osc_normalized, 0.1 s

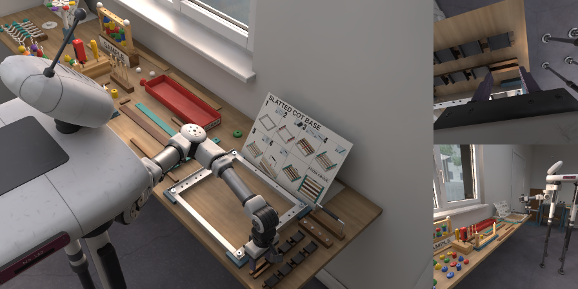R 570 -237 64, 0 0 -100, -100 0 0, 56. Base. Camera -52 -725 1310, 48 55 -68, 75 -66 0

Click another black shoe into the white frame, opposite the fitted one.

[-0.001, -0.058, -0.009, 0.000, 0.000, 0.000, -0.02, 0.000, 0.000, 0.000]
